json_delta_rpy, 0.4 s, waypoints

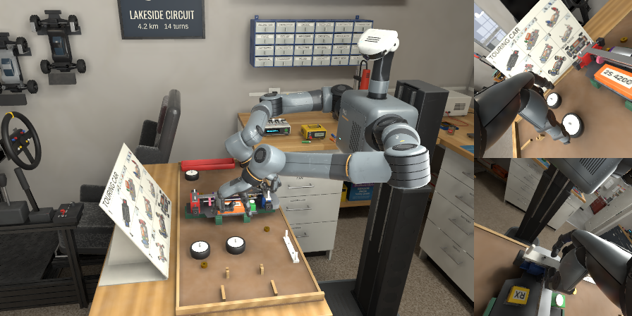R 446 57 88, 0 -1 -100, -98 19 -1, 11, tips 17 27 107, 26 66 109, 6 44 75, -13 40 67. L 589 249 136, 0 0 -100, -99 14 0, 67, tips 16 9 123, 29 -104 124, 6 -44 81, -13 -40 67. Base. Camera 670 1166 737, -10 -91 -41, -99 10 1

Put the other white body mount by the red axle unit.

{"right": {"position": {"x": -0.4, "y": 0.0, "z": 2.9}, "thumb": {"thumb_x": -0.1, "thumb_y": -1.7, "thumb_z": 0.0}, "index": {"index_x": -0.4, "index_y": -0.3, "index_z": -0.1}, "middle": {"middle_x": 0.0, "middle_y": -0.1, "middle_z": -0.1}, "ring": {"ring_x": -0.1, "ring_y": 0.3, "ring_z": -0.6}}, "left": {"position": {"x": -1.8, "y": 0.0, "z": 2.8}, "rotation": {"roll": 0.0, "pitch": 0.0, "yaw": -0.5}, "grip": 0.69, "thumb": {"thumb_x": 0.4, "thumb_y": -2.0, "thumb_z": 0.0}, "index": {"index_x": -0.3, "index_y": 3.3, "index_z": 0.5}, "middle": {"middle_x": 0.0, "middle_y": 0.1, "middle_z": -6.1}, "ring": {"ring_x": 0.0, "ring_y": -0.1, "ring_z": -0.2}}, "base": {"forward": -0.1, "left": 0.0, "turn_left": 0.0}}
